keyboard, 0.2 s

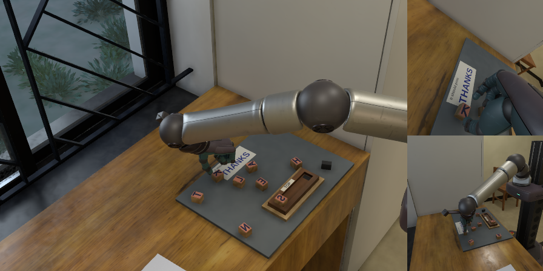R -21 978 1017, 4 100 3, 78 -5 63, 21, tips 15 22 124, 15 72 125, 6 44 74, -10 40 66, -22 39 60. Camera 1040, -4 65 76, 100 6 0

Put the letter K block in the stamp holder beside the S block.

> f16 s1
